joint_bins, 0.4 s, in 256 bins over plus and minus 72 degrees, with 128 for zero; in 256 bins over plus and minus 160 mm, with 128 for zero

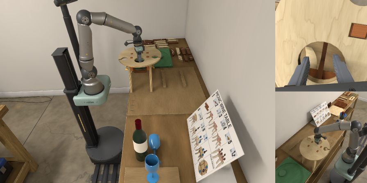R joints -32 4 -11 116 -7 62 11, 413 119 250, 3 -12 -99, -24 96 -12, 42. Torso joints 540. Base. Camera 502 -1122 929, -8 78 -62, 100 4 -8

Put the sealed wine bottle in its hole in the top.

128 125 129 122 128 138 127 98 128 128 128 128
